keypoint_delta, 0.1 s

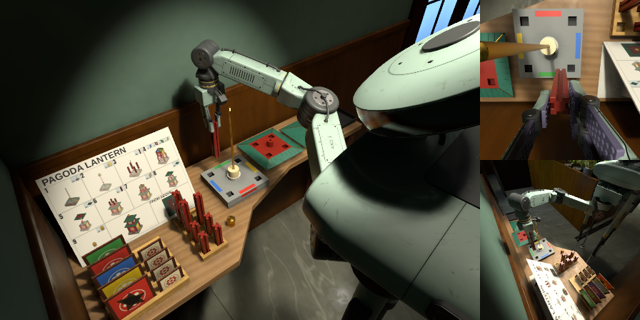R -114 628 918, 0 100 0, -81 0 -58, 21. Base. Camera 889, -2 66 75, 100 4 0

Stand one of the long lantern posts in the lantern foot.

R539503531491500493509500505 B500500500
